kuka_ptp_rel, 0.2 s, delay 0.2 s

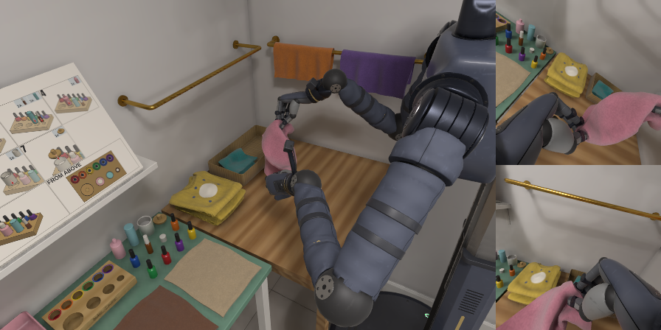R joints 15 16 -22 127 7 -81 51, 523 -103 299, 28 39 -88, 95 -22 21, 0, tips 18 35 124, 21 51 126, 4 44 124, -13 47 122, -27 49 109. L joints 19 48 -55 124 16 -40 124, 442 46 217, 12 -90 -43, -88 -30 37, 0, tips 15 -38 124, 22 -51 126, 6 -50 126, -13 -47 122, -27 -48 109. Torso joints 850. Base. Camera 95 819 858, 43 -70 -58, -88 -47 -8

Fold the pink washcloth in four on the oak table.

R: PTP_REL {A1 -0.94, A2 -1.21, A3 -1.47, A4 -0.50, A5 -7.25, A6 -1.21, A7 2.40}
L: PTP_REL {A1 1.52, A2 -0.63, A3 0.44, A4 2.66, A5 2.03, A6 -6.37, A7 1.14}
